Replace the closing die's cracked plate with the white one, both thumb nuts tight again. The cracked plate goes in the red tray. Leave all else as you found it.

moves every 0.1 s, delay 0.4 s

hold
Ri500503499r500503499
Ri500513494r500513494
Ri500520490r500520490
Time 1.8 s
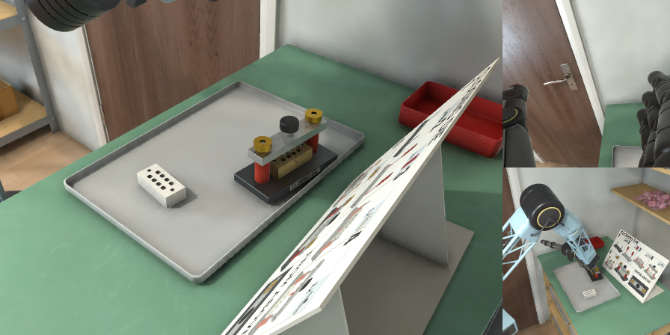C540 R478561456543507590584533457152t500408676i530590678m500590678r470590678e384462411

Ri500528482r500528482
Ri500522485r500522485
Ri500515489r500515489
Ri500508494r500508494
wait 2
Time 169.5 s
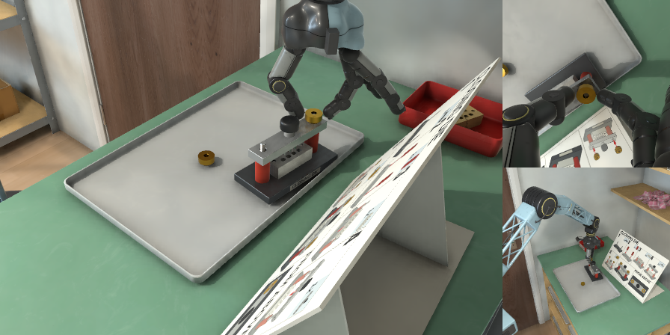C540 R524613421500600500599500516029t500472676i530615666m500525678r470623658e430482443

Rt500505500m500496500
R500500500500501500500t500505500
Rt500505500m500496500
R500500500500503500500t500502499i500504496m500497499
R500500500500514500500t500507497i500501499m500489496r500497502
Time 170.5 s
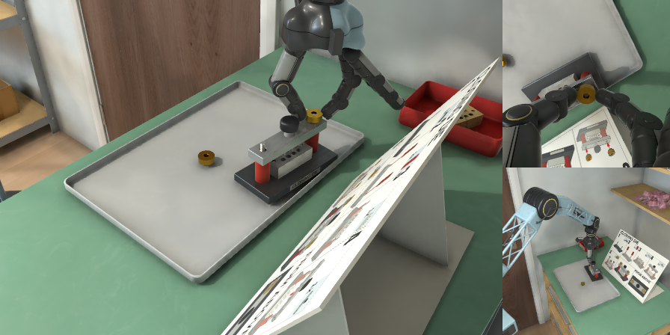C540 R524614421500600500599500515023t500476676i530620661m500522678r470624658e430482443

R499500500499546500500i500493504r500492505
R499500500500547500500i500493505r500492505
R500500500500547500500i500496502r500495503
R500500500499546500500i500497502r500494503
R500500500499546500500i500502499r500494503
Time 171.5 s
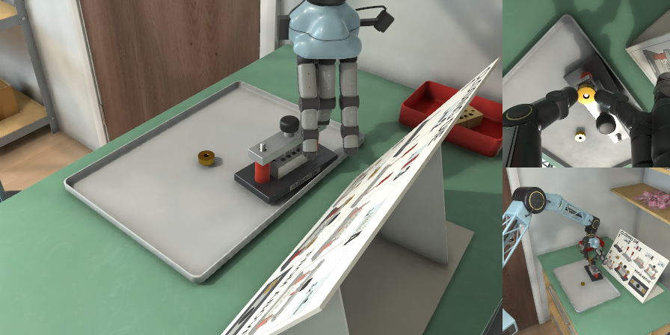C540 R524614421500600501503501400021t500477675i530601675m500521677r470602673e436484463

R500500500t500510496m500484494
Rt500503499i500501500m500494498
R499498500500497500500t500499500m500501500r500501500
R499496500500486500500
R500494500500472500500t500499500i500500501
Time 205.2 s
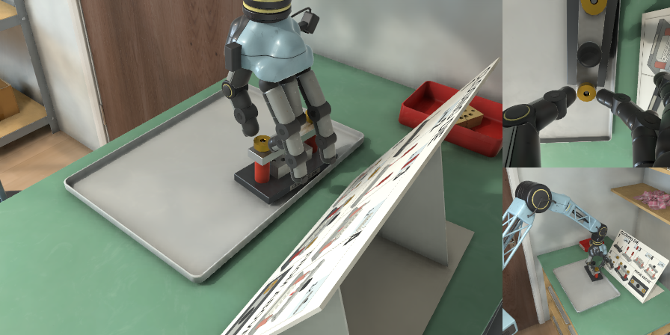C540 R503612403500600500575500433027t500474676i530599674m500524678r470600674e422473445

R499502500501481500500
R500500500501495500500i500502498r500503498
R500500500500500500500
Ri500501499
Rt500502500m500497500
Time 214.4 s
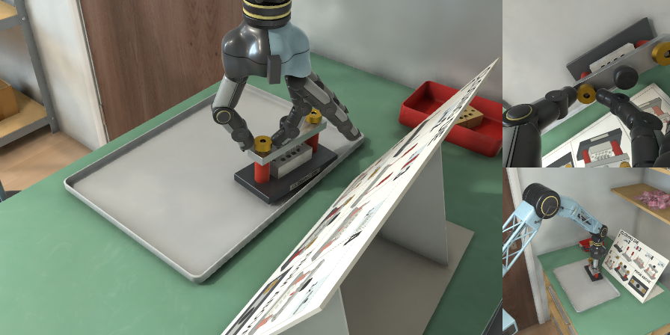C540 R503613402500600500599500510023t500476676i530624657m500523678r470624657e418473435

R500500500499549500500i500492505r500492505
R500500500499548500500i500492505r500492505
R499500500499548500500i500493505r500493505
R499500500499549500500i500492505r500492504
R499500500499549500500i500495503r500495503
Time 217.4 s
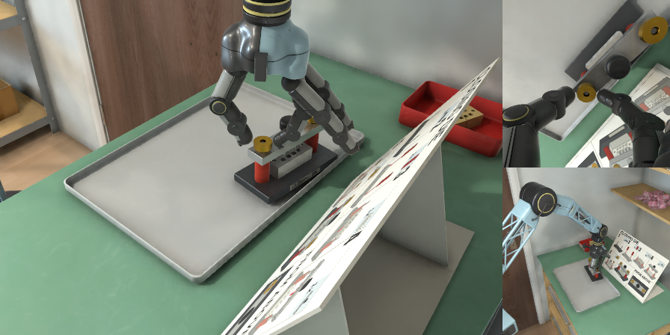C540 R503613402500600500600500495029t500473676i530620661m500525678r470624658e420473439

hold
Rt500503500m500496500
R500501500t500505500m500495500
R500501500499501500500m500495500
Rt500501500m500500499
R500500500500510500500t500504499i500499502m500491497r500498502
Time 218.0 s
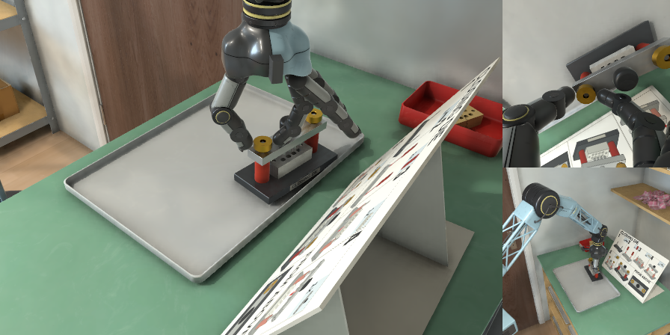C540 R503613403500600500598500518029t500472676i530624657m500525678r470625657e418473435

R500501500500523500500t500510496i500496504m500483493r500493506
R500501500500534500500t500514495i500493506m500477491
R500500500500543500500i500493506m500479492r500492506
R500500500499548500500i500492506r500492506
R499500500499549500500i500492506r500492506
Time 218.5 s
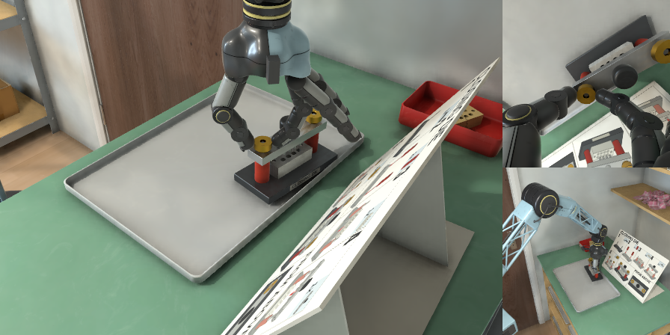C540 R503614402500600500600500507023t500475676i530624657m500522678r470624658e419473436

R499500500499548500500t500513495i500492506r500492505
R500500500500548500500i500492505r500492505
R500500500499549500500i500492505r500492505
R500499500499549500500i500492505r500492505
R500499500499548500500i500492505r500492505
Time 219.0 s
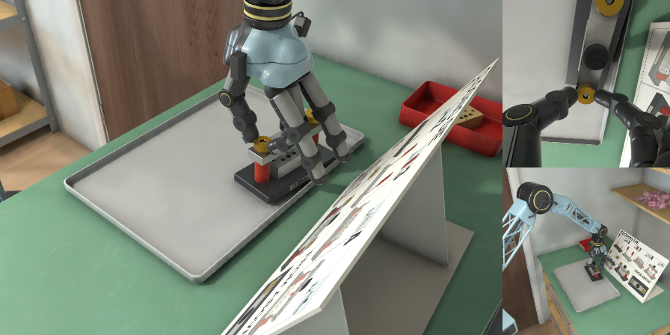C540 R503614402500600500572500430020t500477675i530613666m500520677r470612667e423474445

R500500500499545500500
R500499500499528500500
hold
R500500500500501500500
hold
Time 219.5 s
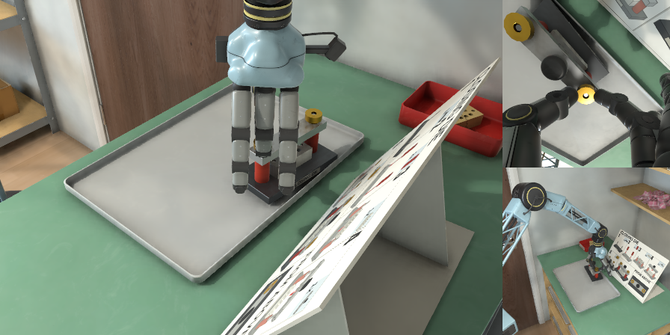C540 R503614402500600500488500401020t500477675i530602674m500520677r470600674e428476456

Rt500509497m500484495
R500499500t500503499m500494498
R500498500500497500500t500499500m500501500
R500496500500485500500
R500494500500472500500t500499500
R499495500500461500500t500499500m500500499
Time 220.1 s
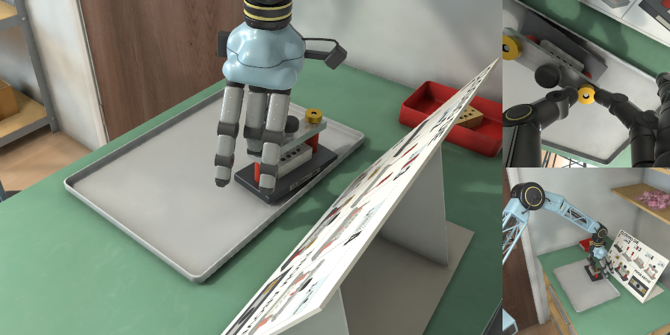C540 R503614402500600500472500404020t500477675i530599675m500521678r470598675e430477459

R499497500501454500500t500498500m500501500
R500498500501452500500i500509494m500503500r500510494
R500499500501451500500t500498500i500514491r500515491
R500501500501451500500i500519487r500516490
R500501500501452500500t500498500i500516489r500515490
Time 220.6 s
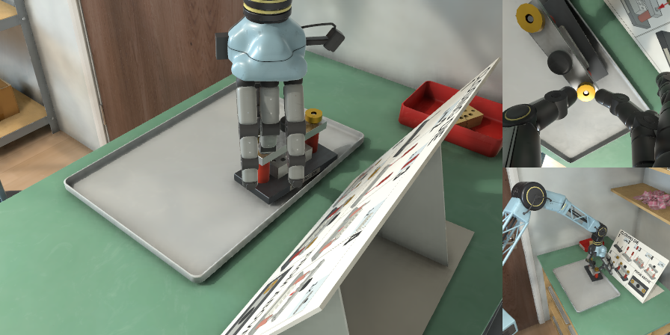C540 R503612403500600499519500402023t500475675i530599675m500522677r470598675e427474455

R500501500501452500500i500512491r500512491
R500502500500451500500i500507494r500509492
R500504500500452500500r500506495
R500504500501461500500
R499502500501480500500i500504496
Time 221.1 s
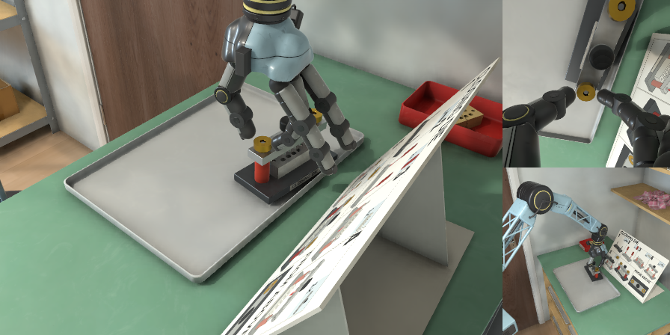C540 R503612403500600500590500456029t500473675i530620661m500525678r470617664e422473444

Rr500503497
R500500501i500505496
hold
Rr500503497
Ri500501499r500503497
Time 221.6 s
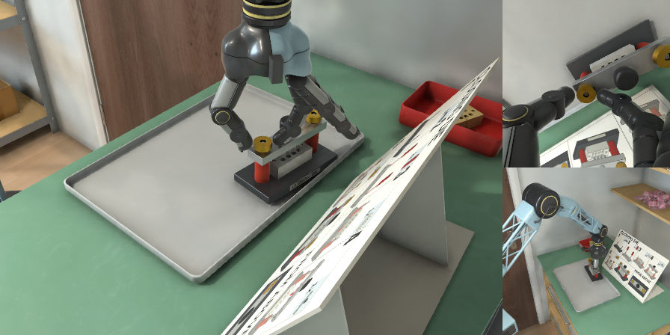C540 R503613402500600500598500519029t500472675i530621660m500525678r470623658e418473435

R500500500t500504500m500496500
Rt500507500
R500500500500501500500t500504500
Rt500499500m500501500
R500500500500501500500t500503499i500498502m500493498r500502498
R500500500500503500500t500509497i500494505m500484495r500499501
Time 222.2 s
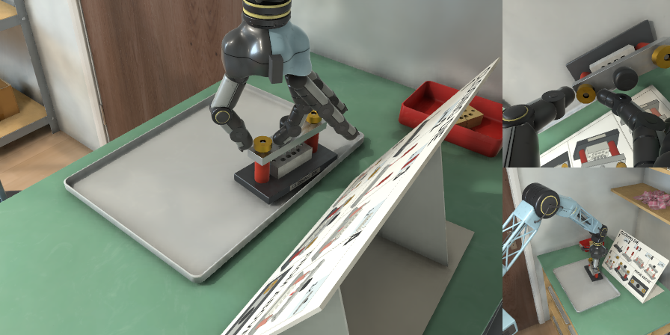C540 R503613403500600500598500518029t500472675i530625657m500524678r470622660e418473435

R500500500500513500500t500514495i500493506m500478492r500495504
R500500500499526500500i500493506m500480492r500492506
R499500500499538500500t500514495i500492506m500479492r500492506
R499500500500545500500i500492506r500492506
R499500500500548500500i500492506r500492505
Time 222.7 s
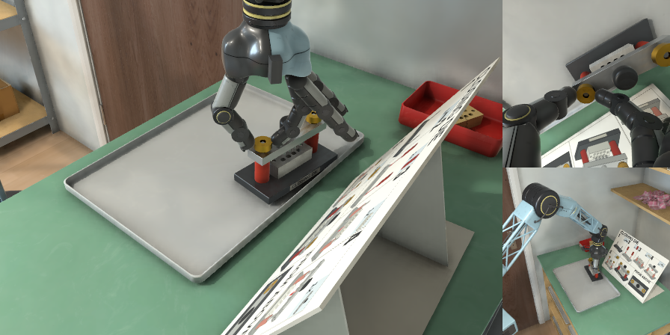C540 R503613402500600500599500515023t500475675i530623658m500521678r470620661e418473435

R499500500499549500500i500492505
R499500500499549500500i500492505r500497502
R499501499499549500500t500511496i500496503r500495502
R499502500500549500500t500507498i500496502m500485494
R499504501500549500500t500503500i500499500m500493499r500499500
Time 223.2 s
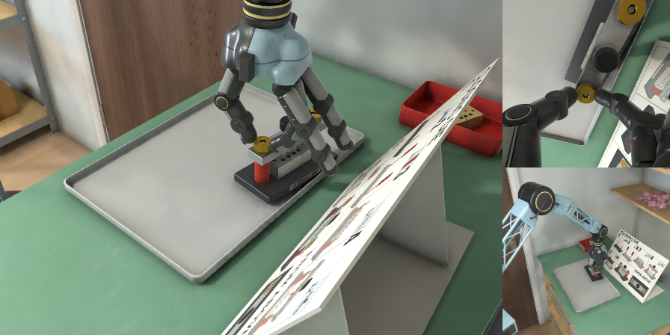C540 R503613402500600500585500448021t500476675i530612667m500521678r470610669e422473443

R498505501500549501500t500500501i500503498m500493498r500499500
R499505502499541501500t500501500i500501499m500492497r500501500
R501505502499522500500t500502500m500491497
R500505502500506500500t500502500i500499500m500490497
Rt500503500i500498501m500489496r500499500
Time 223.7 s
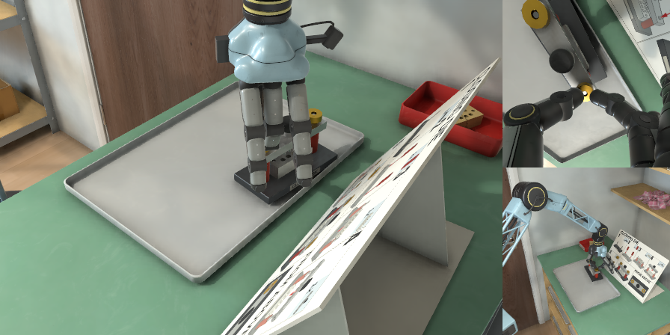C540 R504612402500600500509500400007t500484672i530603673m500514675r470602673e427474454

Rt500504499i500496502m500488495
Rt500502499i500497501m500489496r500501499
R500506502t500492501i500506496m500501499r500509495
Rt500479503i500516490m500518502r500516490
R500505502500499500500t500473504i500516489m500526503r500516489
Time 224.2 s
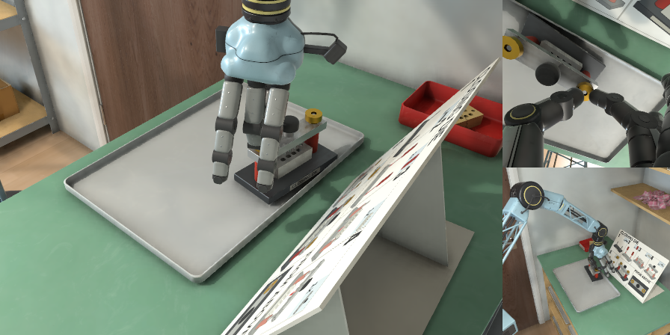C540 R503612402500600500471500404006t500485673i530605672m500514676r470603673e429476459

R500501502500498500500t500470504i500515489m500527503r500514489
R500490500t500482501i500510492m500515501r500509492
R498479501t500493500m500505500r500506495
R493471503499500498500t500499500
R485466507498500495500e475470517
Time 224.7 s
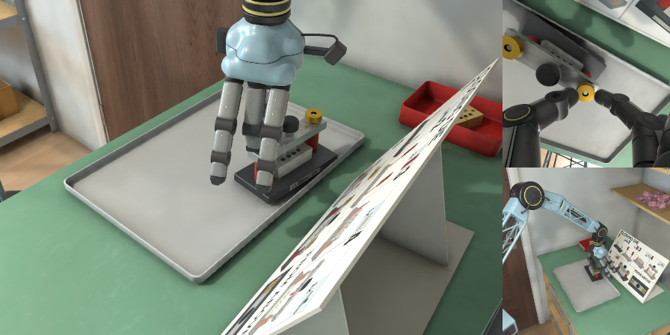C540 R503613402500600500472500404031t500472675i530614665m500527677r470615665e429476459

R475463511497500492500e467464531
R469462514496500490500e460461536
R468464515495501490500
R469467513495501491500
R475474510497500493500
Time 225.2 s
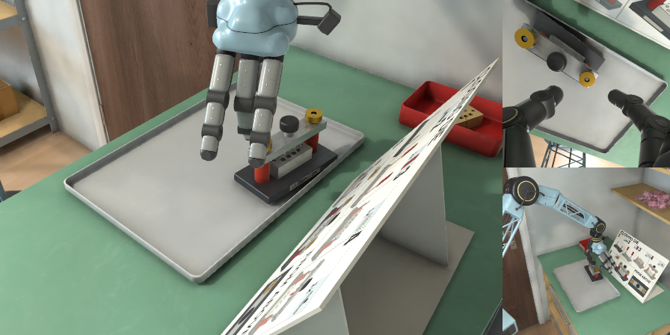C540 R500602404504600498473499404061t500456676i530624658m500541678r470625657e422467463

R482481508498500495500
R492490504
R498497502
hold
hold
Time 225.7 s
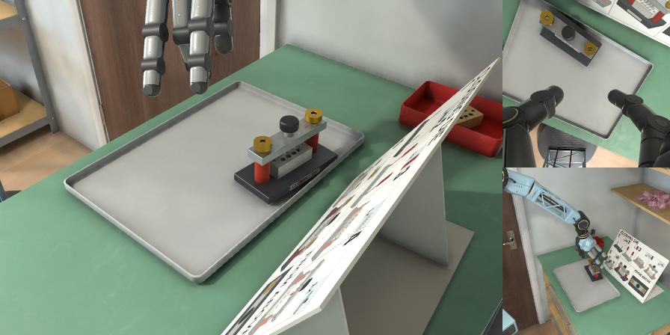C540 R485583411522597490472497404061t500457676i530624657m500541678r470625657e398448476

hold
hold
hold
hold
hold
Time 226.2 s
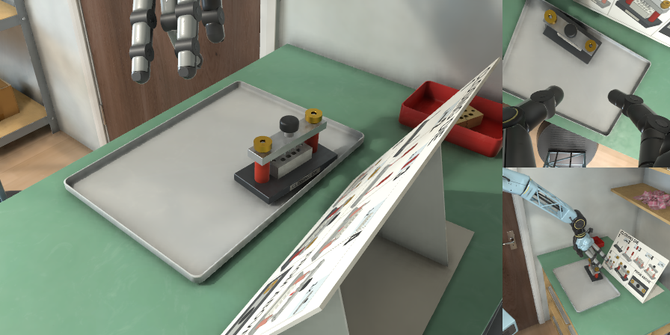C540 R483581412523597489471496404061t500457676i530624657m500541678r470625657e394445477

hold
hold
hold
hold
hold
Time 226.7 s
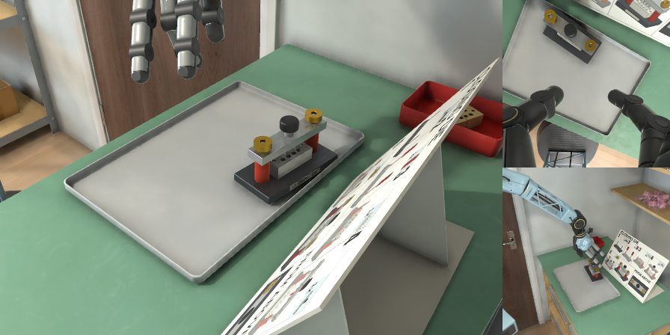C540 R483581412523597489471496404061t500457676i530624657m500541678r470625657e394445477

hold
hold
hold
hold
hold
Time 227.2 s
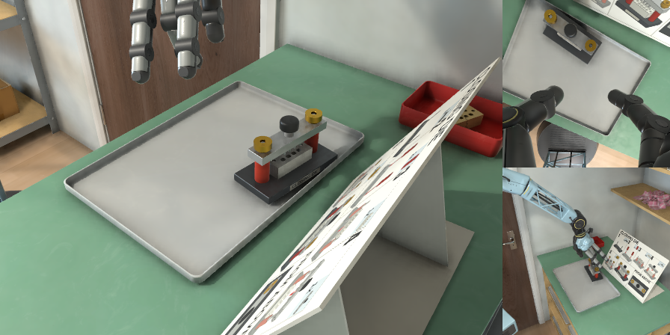C540 R483581412523597489471496404061t500457676i530624657m500541678r470625657e394445477

done
